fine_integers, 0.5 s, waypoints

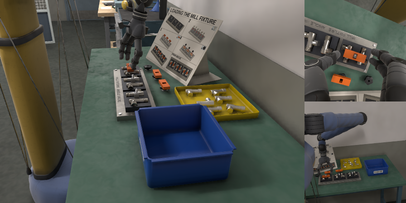R 405 -196 93, -26 -6 -96, -40 91 6, 87, tips 0 -56 177, 15 54 178, -15 54 178. Base. Camera 485 -1256 456, 2 88 -47, 100 -2 0
40510,-19631,9318,6003,-28063,10,8740,0,-5571,17673,1517,5445,17789,-1517,5393,17803,0,0,0

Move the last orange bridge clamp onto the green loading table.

40540,-19708,6919,5998,-28074,8,7577,0,-4771,17673,1517,4644,17789,-1517,4593,17803,2,7,5
